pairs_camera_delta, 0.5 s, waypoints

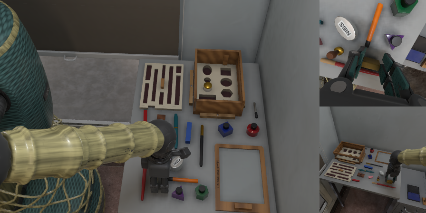R 1 217 1148, 1 62 79, -4 79 -62, 43. Camera 1074, -1 -62 -78

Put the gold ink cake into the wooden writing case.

position x=+4 y=-28 z=-22 rotation rx=-0.1 ry=+0.0 rz=+0.0 grip=-10
